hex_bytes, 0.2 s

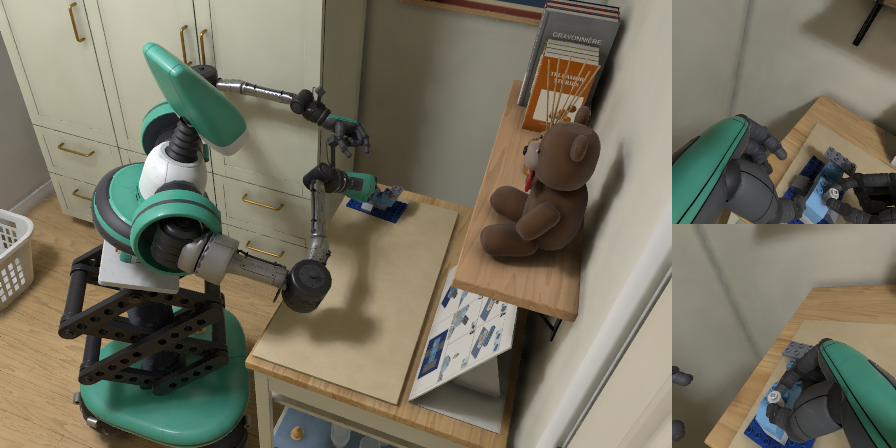R 133 969 1319, 18 64 74, 98 -2 -22, 3, tips 18 33 124, 18 57 125, 6 45 63, -10 43 56, -22 42 51. L 107 922 1414, 37 56 -74, -89 -1 -45, 28, tips 15 -17 124, 15 -76 125, 7 -44 74, -10 -40 66, -21 -39 60. Base. Camera 1057, 3 65 76, 100 -5 0

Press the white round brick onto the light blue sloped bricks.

8008018107F97F77F6FFF800800800800800800800800800800800800800800800800800800800800800B4D800800800800800800800800800800800800800800800800800800
